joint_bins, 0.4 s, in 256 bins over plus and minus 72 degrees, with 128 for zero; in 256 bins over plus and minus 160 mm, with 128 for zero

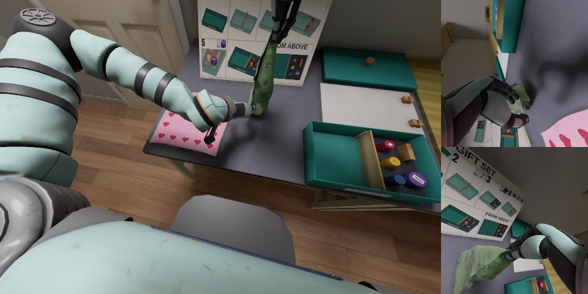R joints 124 34 -85 86 124 -126 155, 558 -18 276, 2 -2 -100, 80 -60 2, 0, tips 13 35 106, 18 43 106, 3 38 106. L joints 97 53 -96 131 40 -68 57, 480 43 84, 62 17 -77, -27 96 0, 32, tips 13 -17 104, 17 -62 105, 4 -62 106. Torso joints 177. Base. Head 13 54. Camera 170 17 489, 38 13 -91, 22 -97 -5

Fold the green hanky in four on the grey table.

128 128 128 128 128 128 128 0 128 128 128 128 128 128 128 128 128 121 109 124 121 110 99 136 105 128 128 128 128 128 128 128 128 128 129 128 128 128 128 128
